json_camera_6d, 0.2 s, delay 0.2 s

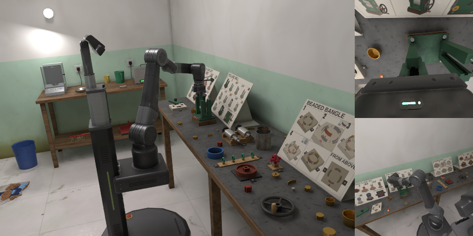R 153 -103 2072, 8 95 31, 26 29 -92, 19. Base. Camera 688, -8 -95 -32
{"arm": {"position": [0.153, -0.103, 2.072], "rotation": [0.963, -0.151, 0.223, 0.258, 0.285, -0.923], "gripper": 0.019}, "base": [0.000, 0.000, 0.000]}

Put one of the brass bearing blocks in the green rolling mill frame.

{"arm": {"position": [0.153, -0.103, 2.072], "rotation": [0.963, -0.152, 0.222, 0.258, 0.285, -0.923], "gripper": 0.029}, "base": [0.000, 0.000, 0.000]}
